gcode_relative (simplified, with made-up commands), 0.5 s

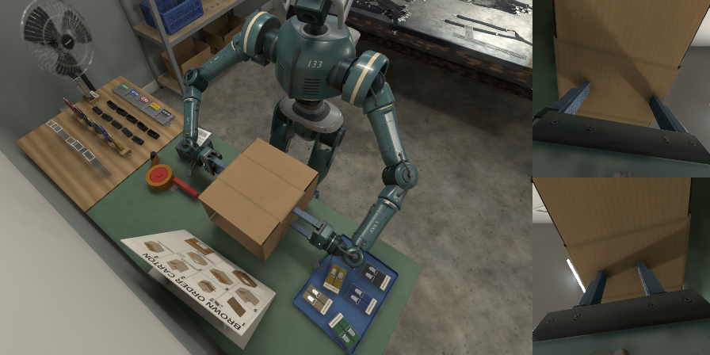R 482 -40 1021, 1 100 -1, 0 -1 -100, 56. L 485 251 1023, -1 -100 1, 0 1 100, 105. Base. Camera 797 396 1830, -40 -34 -85, -60 80 -3

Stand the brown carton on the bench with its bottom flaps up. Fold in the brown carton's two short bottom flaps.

T1 G91 G1 X0.0 Y0.0 Z0.0 A0.0 B0.0 C0.0 S55.6
T2 G91 G1 X0.0 Y0.0 Z0.0 A0.0 B0.0 C0.0 S105.4
M100 (base) 16.4 13.2 0.2
